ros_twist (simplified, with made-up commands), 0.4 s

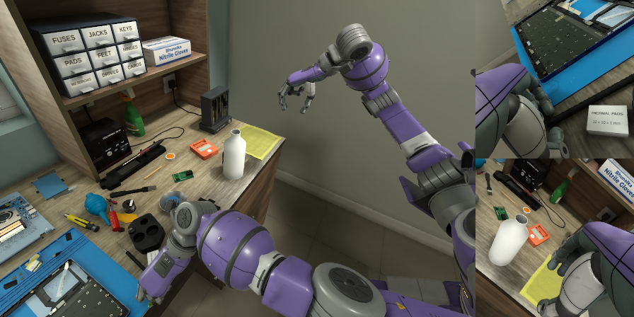R 532 -323 1017, 0 -1 -100, 99 -14 0, 41, tips 15 19 125, 24 75 125, 6 75 125, -10 40 66. L 763 176 746, 11 -3 -99, -36 -93 -1, 9, tips 17 -29 107, 18 -64 107, 6 -44 74, -10 -40 66. Camera 561 341 1337, 16 -75 -65, -97 -25 6

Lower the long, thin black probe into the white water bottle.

right_twist: {linear: {x: 0.000, y: 0.000, z: 0.000}, angular: {x: 0.00, y: 0.00, z: 0.00}}
right_gripper: {position: 0.042}
right_thumb: {thumb_x: 0.000, thumb_y: 0.000, thumb_z: 0.000}
right_index: {index_x: 0.000, index_y: 0.000, index_z: 0.000}
right_middle: {middle_x: 0.000, middle_y: 0.000, middle_z: 0.000}
right_ring: {ring_x: 0.000, ring_y: 0.000, ring_z: 0.000}
left_twist: {linear: {x: 0.000, y: 0.000, z: 0.003}, angular: {x: 0.00, y: 0.00, z: 0.00}}
left_gripper: {position: 0.003}
left_thumb: {thumb_x: 0.000, thumb_y: -0.013, thumb_z: 0.000}
left_index: {index_x: 0.002, index_y: 0.011, index_z: -0.001}
left_middle: {middle_x: 0.000, middle_y: 0.000, middle_z: 0.000}
left_ring: {ring_x: 0.000, ring_y: 0.000, ring_z: 0.000}
